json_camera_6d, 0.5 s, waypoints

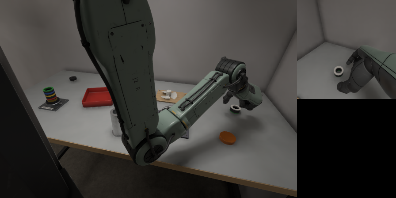R 395 14 669, 6 46 89, 99 11 -13, 47, tips 20 11 149, 19 102 150, 8 52 90, -13 48 80. Base. Camera 1312, 1 -84 -54
{"arm": {"position": [0.395, 0.014, 0.669], "rotation": [0.152, -0.882, 0.447, 0.986, 0.106, -0.125], "gripper": 0.047, "thumb": [0.020, 0.011, 0.149], "index": [0.019, 0.102, 0.150], "middle": [0.008, 0.052, 0.090], "ring": [-0.013, 0.048, 0.080]}, "base": [0.000, 0.000, 0.000]}

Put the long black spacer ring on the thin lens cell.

{"arm": {"position": [0.418, 0.032, 0.677], "rotation": [0.155, -0.881, 0.447, 0.985, 0.103, -0.139], "gripper": 0.047, "thumb": [0.020, 0.010, 0.149], "index": [0.019, 0.101, 0.150], "middle": [0.008, 0.052, 0.090], "ring": [-0.013, 0.048, 0.080]}, "base": [0.000, 0.000, 0.000]}
